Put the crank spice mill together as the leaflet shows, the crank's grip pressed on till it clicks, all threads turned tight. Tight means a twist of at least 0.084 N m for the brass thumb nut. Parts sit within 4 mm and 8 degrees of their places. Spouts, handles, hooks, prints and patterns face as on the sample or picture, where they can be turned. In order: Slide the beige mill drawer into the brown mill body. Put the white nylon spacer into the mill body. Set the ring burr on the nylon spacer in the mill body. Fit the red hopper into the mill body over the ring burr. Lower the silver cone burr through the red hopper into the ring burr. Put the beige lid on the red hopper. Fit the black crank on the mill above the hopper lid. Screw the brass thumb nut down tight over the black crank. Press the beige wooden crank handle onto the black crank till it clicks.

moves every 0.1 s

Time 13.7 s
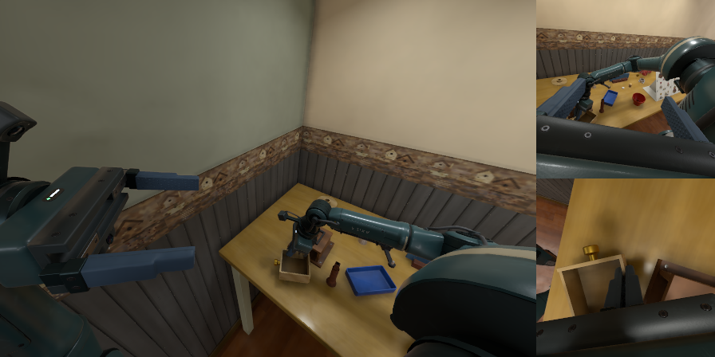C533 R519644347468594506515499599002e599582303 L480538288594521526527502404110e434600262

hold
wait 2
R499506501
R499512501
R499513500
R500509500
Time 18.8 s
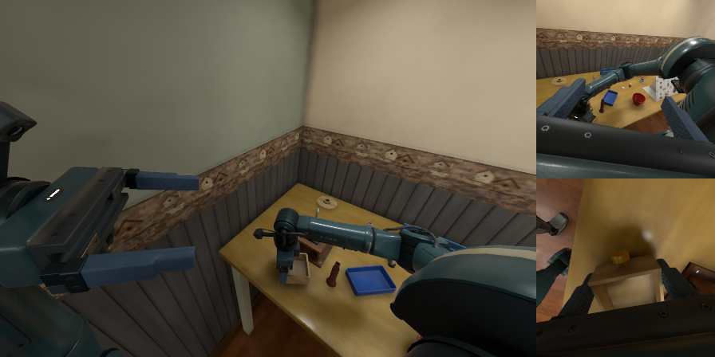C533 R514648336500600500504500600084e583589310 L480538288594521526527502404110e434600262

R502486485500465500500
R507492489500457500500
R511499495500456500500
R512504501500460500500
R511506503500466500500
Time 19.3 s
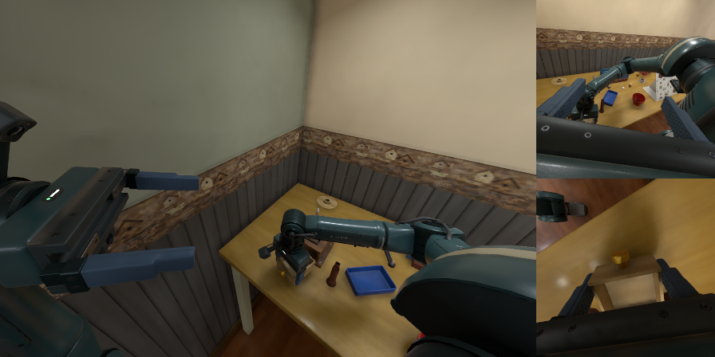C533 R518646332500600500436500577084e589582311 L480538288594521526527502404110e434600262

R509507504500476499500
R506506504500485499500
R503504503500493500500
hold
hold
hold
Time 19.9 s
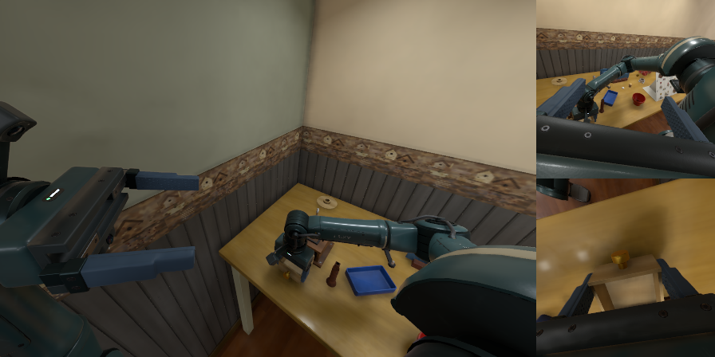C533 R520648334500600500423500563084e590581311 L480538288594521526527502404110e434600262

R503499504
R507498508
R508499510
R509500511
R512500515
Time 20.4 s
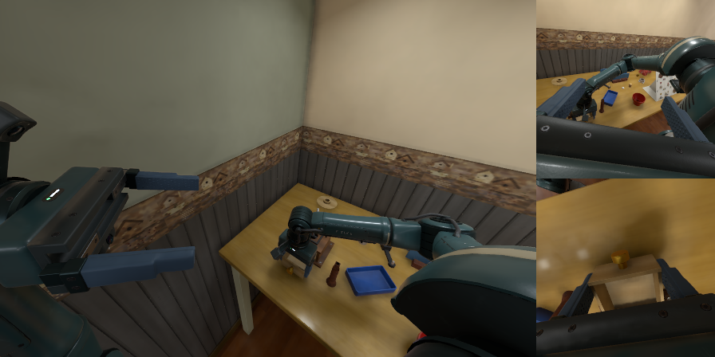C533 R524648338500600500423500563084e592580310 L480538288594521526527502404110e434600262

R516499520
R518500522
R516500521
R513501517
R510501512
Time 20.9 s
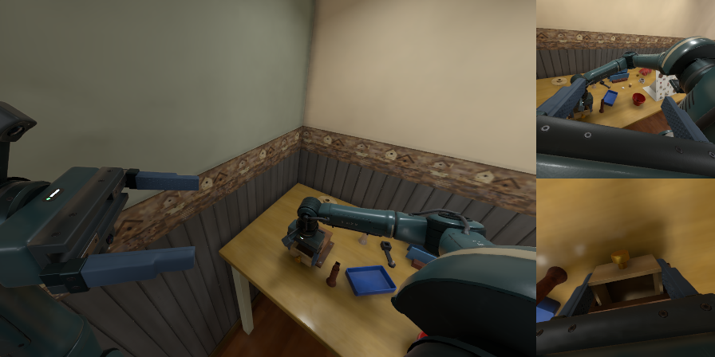C533 R532648348500600499423500564084e594577310 L480538288594521526527502404110e434600262

R506501507
hold
hold
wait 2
R500500500500499500510
hold
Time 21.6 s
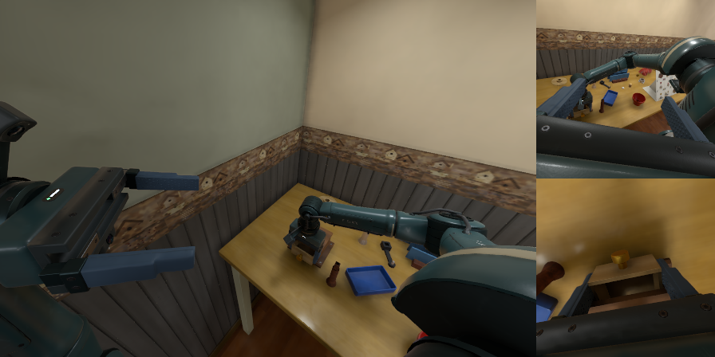C533 R533649349500600500423500563084e594576310 L480538288594521526527502404110e434600262

R500500500500500500500
hold
R499500499
R495500494
R491500488
R490500487
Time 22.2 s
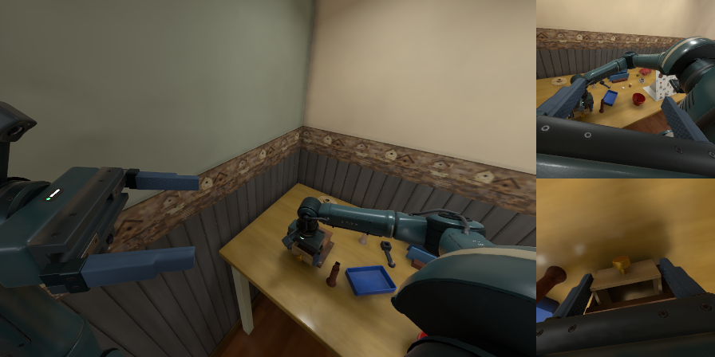C533 R531648348500600500422500563094e594577310 L480538288594521526527502404110e434600262

R492500489
R496500494
hold
hold
R500500500500500500470
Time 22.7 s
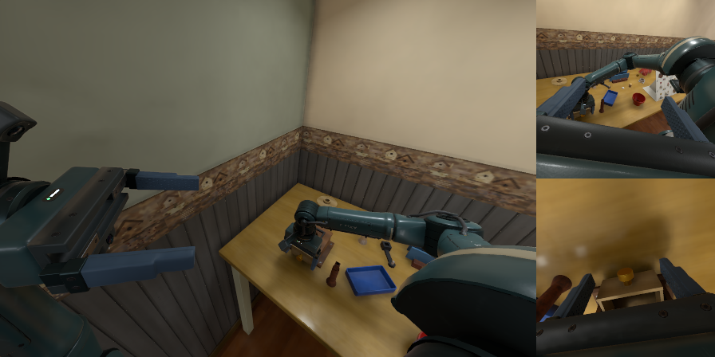C533 R529648344500600500422500563094e594578310 L480538288594521526527502404110e434600262

hold
hold
hold
hold
hold
R500500501
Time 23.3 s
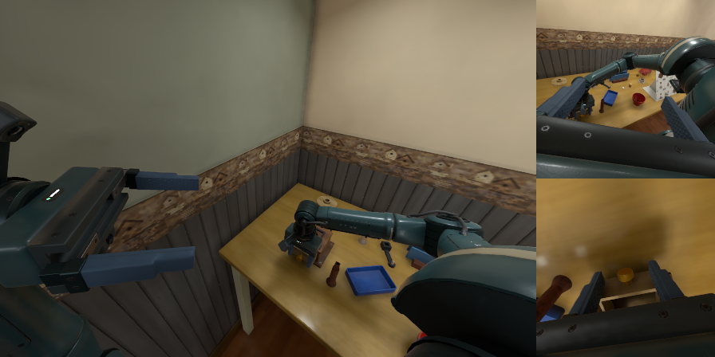C533 R529648344500600500422500563064e594578310 L480538288594521526527502404110e434600262

R504500505
R507500510
R509500512
R509500512
R508500509
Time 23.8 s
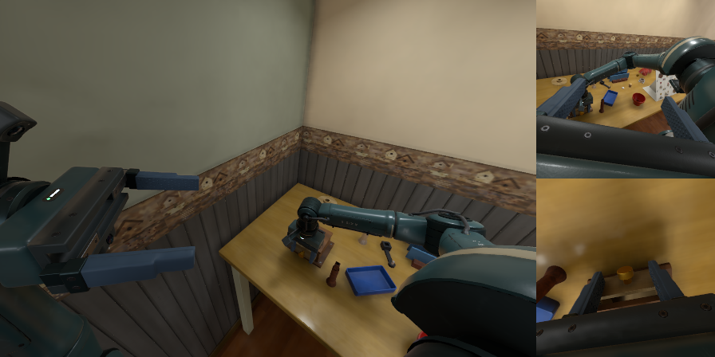C533 R532648348500600500422500563064e594577310 L480538288594521526527502404110e434600262

R505500506
R502500503
hold
hold
R497490498500502500500
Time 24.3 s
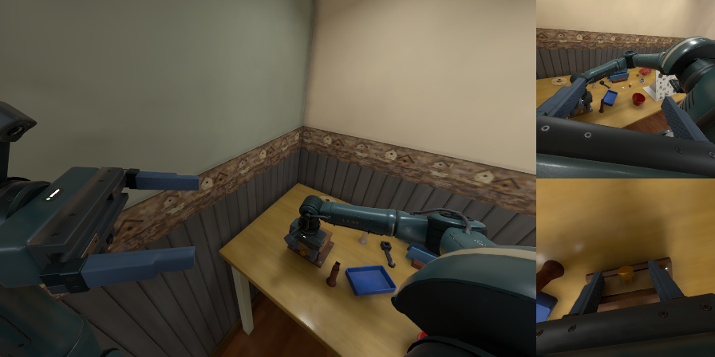C532 R533649350500600500422500563064e595576310 L480538288594521526527503404110e434600262

R493478494501506500500
R485463493504517501500
R481453497506529502473
R482451508508539504500
R487455518509546505500
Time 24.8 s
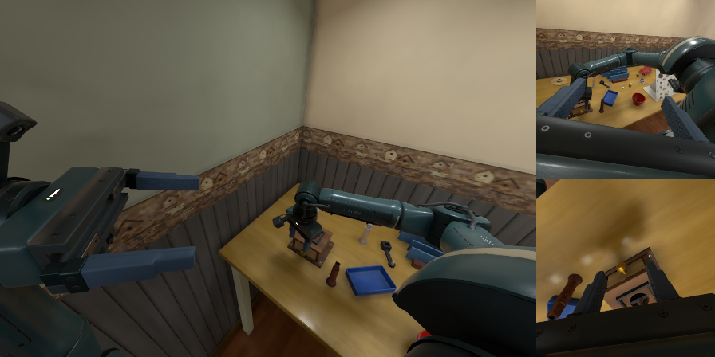C532 R526629349499600509452492587052e595573312 L480538288594521526527503404110e434600262

R495462525509549506500
R501468528509549507500
R509473529510548509500
R515476529511548510500
R522480528512548511500e505501496
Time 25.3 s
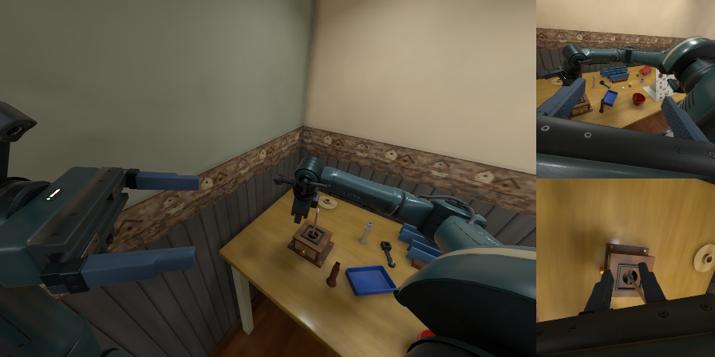C533 R528613363501596527537474589037e593571314 L480538288594521526527502404110e434600262

R526483527512548512500
R532485526512547513500
R537486525513546514500
R542489522514545515500
R546491521514544516500
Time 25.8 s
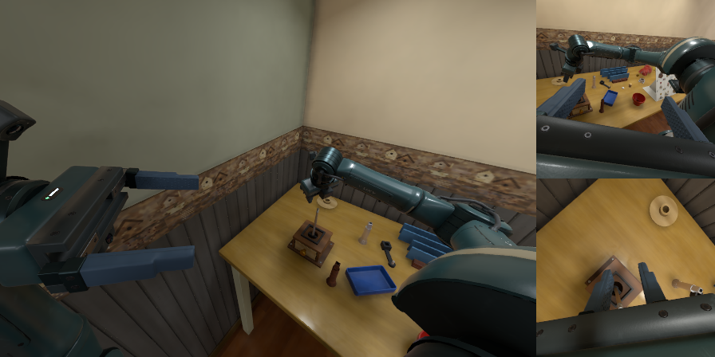C533 R546605377510589545595478523037e600570309 L480537288594521526527502404110e434600262

R543491517513539515500
R539491514512533513500
R528492510509524510500
R517493508506515506500
R507496504503507503500
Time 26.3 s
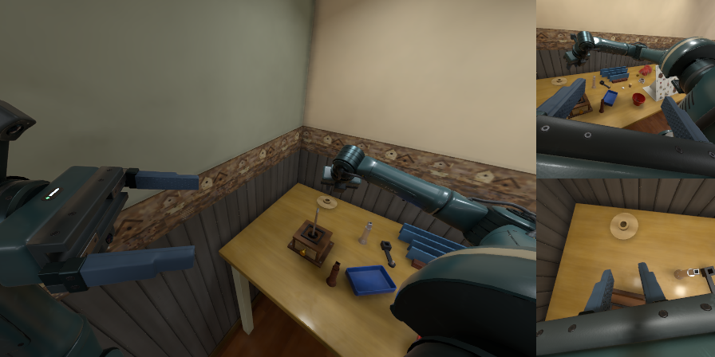C532 R562601383518583553596498471037e607567303 L480537288594521526527503404110e434600262

hold
R500500500
hold
B499501499
B492504491
B478510478
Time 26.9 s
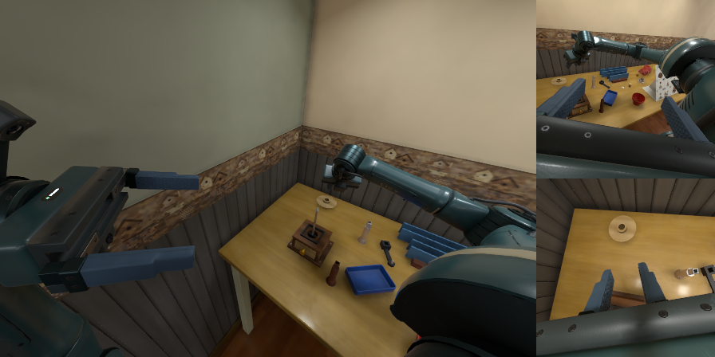C533 R563600384519582554595500468037e607566302 L480538288594521526527502404110e434600261

B464516463
B454521454
B450523450
B453522452
B462518461
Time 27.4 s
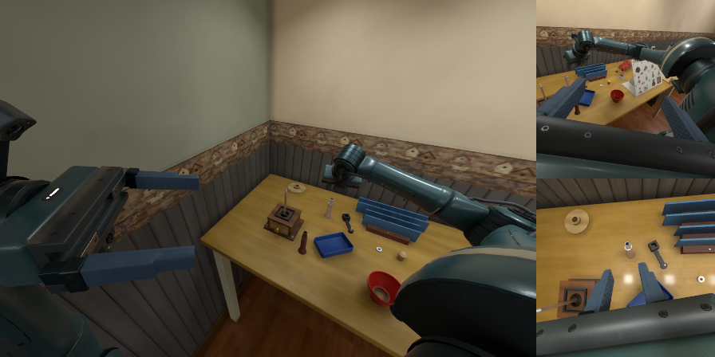C532 R563600384518582554595500468037e607567304 L480537288594521526526503404110e434600263

B476511475
B491504490
hold
hold
hold
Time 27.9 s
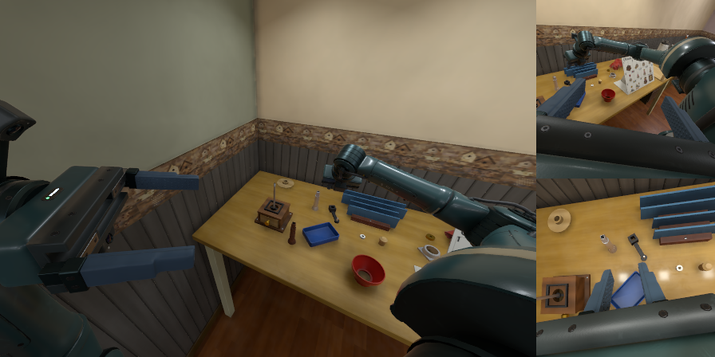C533 R563600384518582554595500468037e607566303 L480537288594521526527502404110e434600262

hold
hold
hold
R506509498501504500500
R513520494502510499500
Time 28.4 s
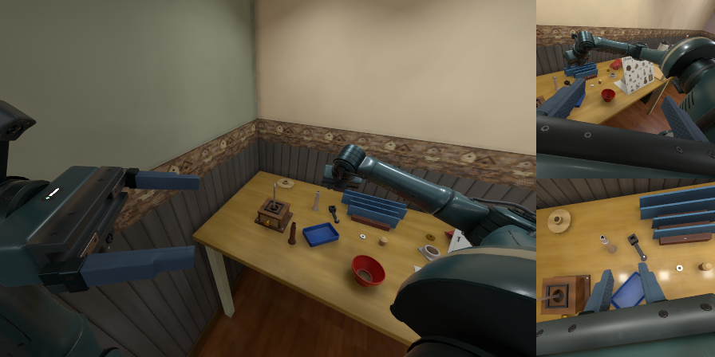C533 R564601384519582554594500466037e607567303 L480537288594521526527502404110e434600262

R523534490503517498500
R530543487503521498500
R534548485503520499500
R535551484503517499500
R535552484502513498500
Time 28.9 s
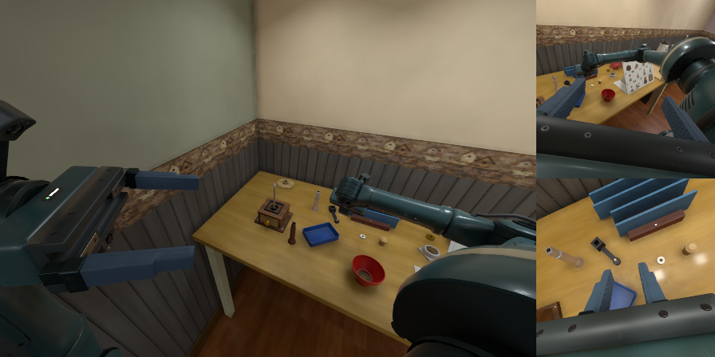C533 R579623377539578549578500438037e610570297 L480537288594521526527502404110e434600262

R534551485502510498500
R530544487501508499500
R524538490501506499500
R517527494500504499500
R511518498500503500500
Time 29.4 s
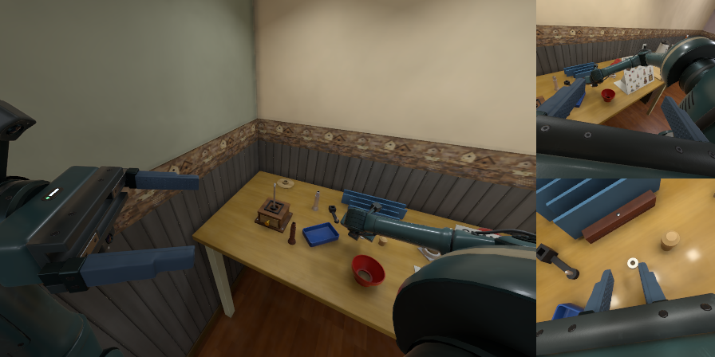C533 R593645370547576545569500428037e612574293 L480537288594521526527502404110e434600262

R506508500
hold
hold
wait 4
R499500501
hold
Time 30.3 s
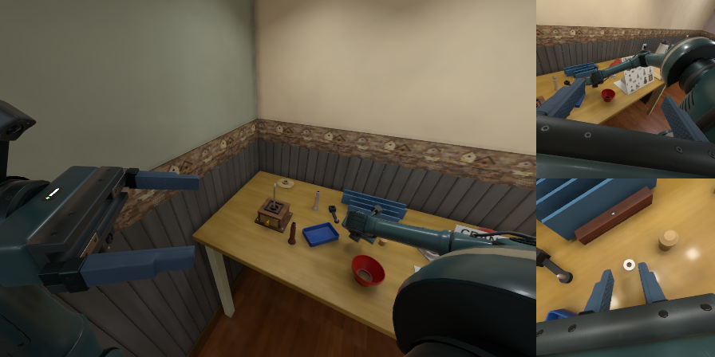C533 R595647371547576544568500427037e611574292 L480537288594521526527502404110e434600262

hold
hold
R506504502
R511510504
R512513505
R509514506
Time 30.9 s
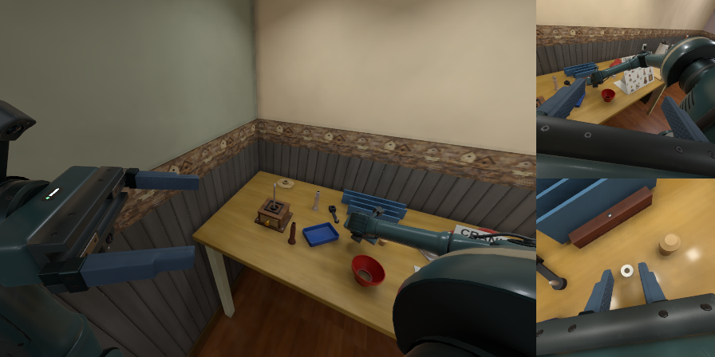C533 R598650372547576544568500427037e611576292 L480537288594521526527502404110e434600262

R507511506
R505507505
R502503503
hold
hold
R501501500500500500472
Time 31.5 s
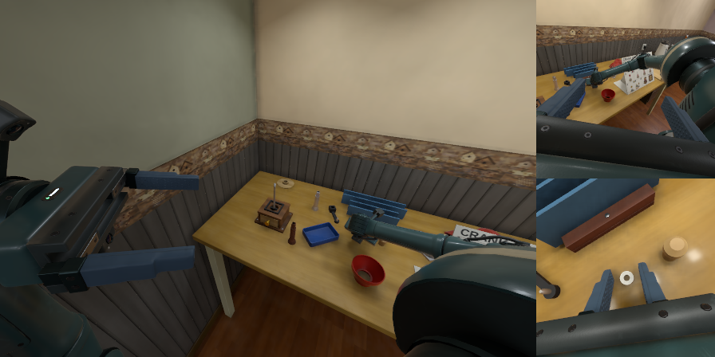C532 R600653374547576544568500427037e609578293 L480537288594521526527503404110e434600262

hold
R501502501
hold
hold
hold
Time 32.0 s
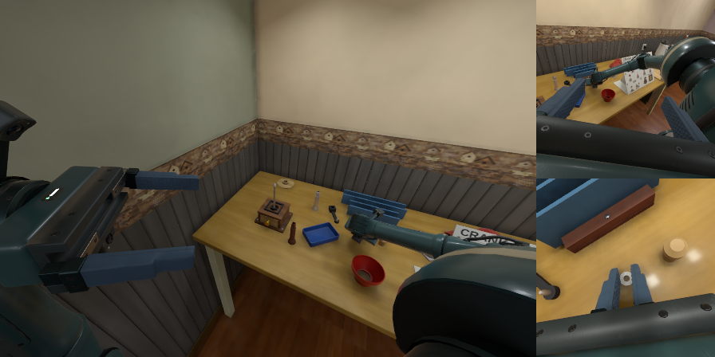C532 R601653374548576544568500427017e609578293 L480537288594521526527503404110e434600262

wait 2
R497496501500498500500
R492490503500495500500
R482480507500490500500
R471473511500486500500
R460466515500483500500
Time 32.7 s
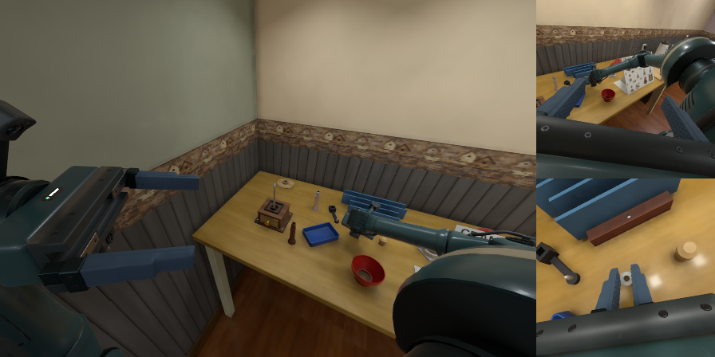C532 R593646377541576550577500436017e611575293 L480537288594521526527502404110e434600262

R454464517500481500500
R450462517500479500500
R448463516500478500500
R447464516501477500500
R446465515501477500500
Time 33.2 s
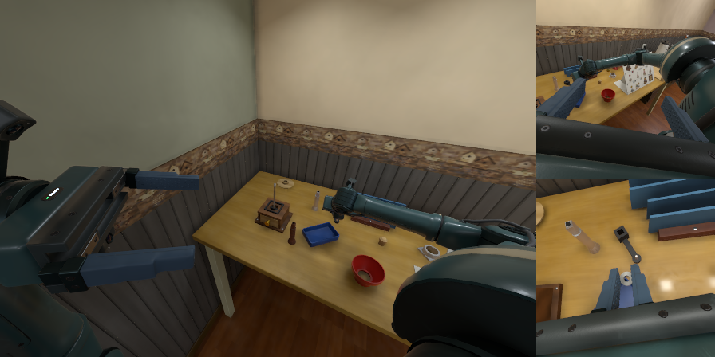C533 R567627386520576562595500470017e608573299 L480537288594521526527502404110e434600262

R447466513500477500500
R445466512500477500500
R445468511500478500500
R442469510500478501500
R443472509500479501500e474501522
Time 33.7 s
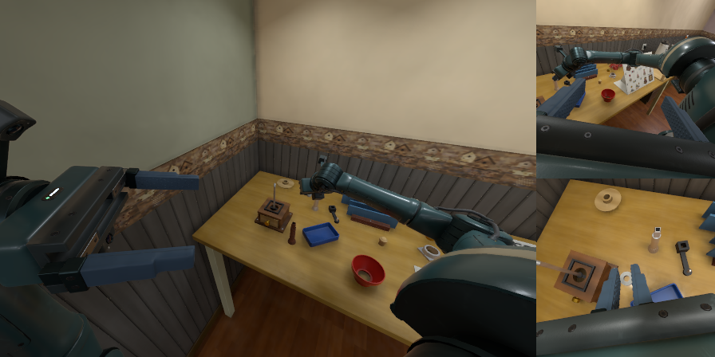C533 R538610392494576564600500510017e598575308 L480537288594521526527502404110e434600262

R445474509500481500500e472500522
R451478508501484500500
R459483506501487500500
R470489504500490500500
R481493503500493500500
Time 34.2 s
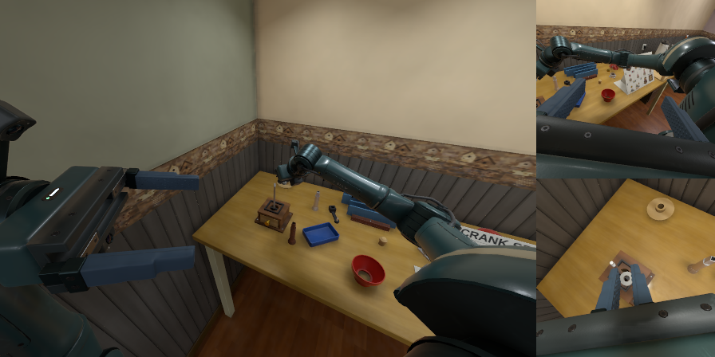C533 R515599396477576561593500536017e585575318 L480537288594521526527502404110e434600262

R491497501
hold
R500500500
hold
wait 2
R495501506
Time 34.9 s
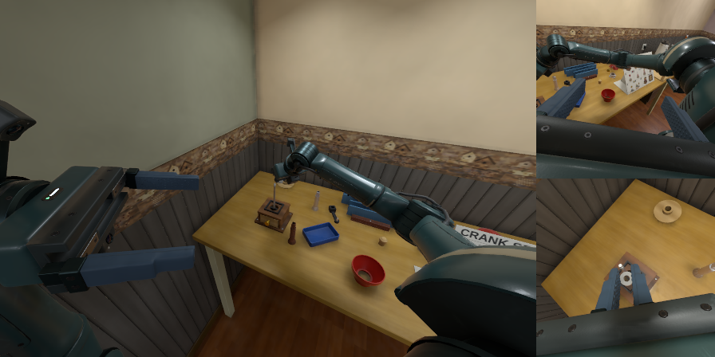C533 R512599397475576560592500539017e583575318 L480537288594521526527502404110e434600262

R490503511
R488507513
R489510512
R494511508
R498511503
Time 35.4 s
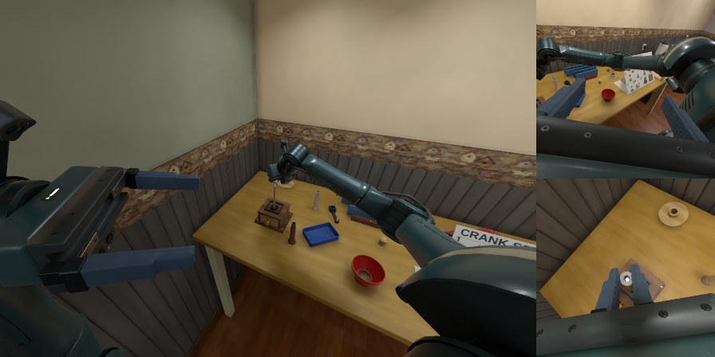C533 R507603402475576560592500539017e576576321 L480537288594521526527502404110e434600262

R500511500
R500510500
R500510500
R500508500
R500505500
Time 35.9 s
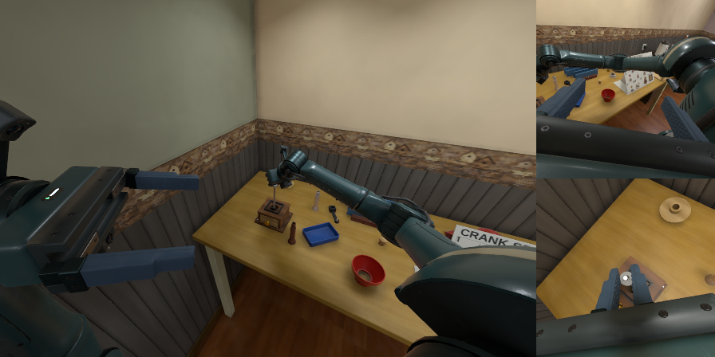C533 R507608402475576560592500539017e576578320 L480537288594521526527502404110e434600262

R500502500
hold
hold
R500509500
R500518500
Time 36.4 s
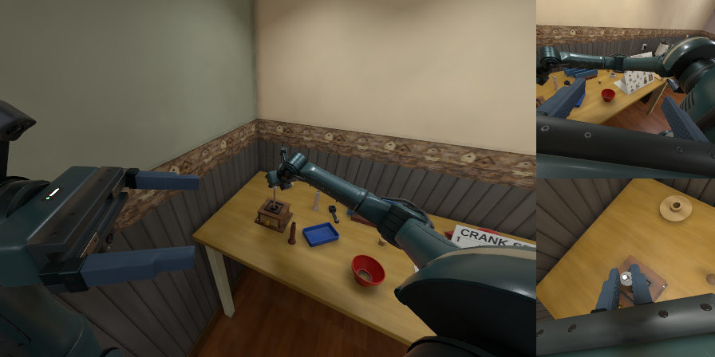C532 R507611402475576560592500539017e576579320 L480537288594521526527503404110e434600262

R500527500
R500530500
R500531500
R500531500
R500531500
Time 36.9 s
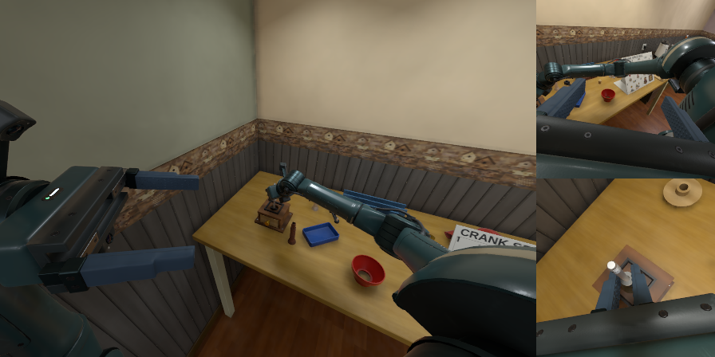C533 R507626402475576560592500539017e575584317 L480537288594521526527502404110e434600262

R500530500
R500523500
R500516500
R500509500
R501507500
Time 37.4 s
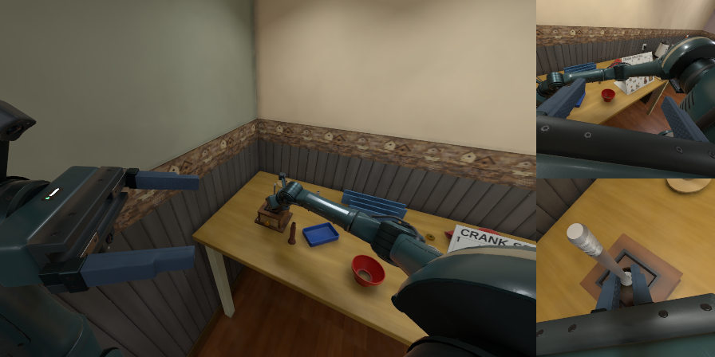C533 R507636402475576560592500539017e573588315 L480537288594521526527502404110e434600262

hold
hold
R500500501
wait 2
R500500500500500500514
hold
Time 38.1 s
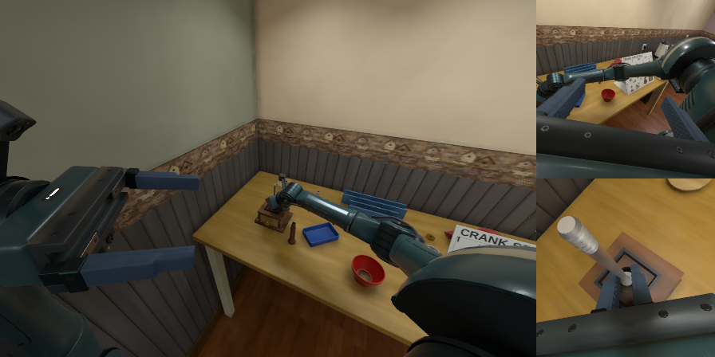C533 R507636402475576560592500539021e573588315 L480537288594521526527502404110e434600262

hold
R500500500
R500499499
R503492494
R505485489
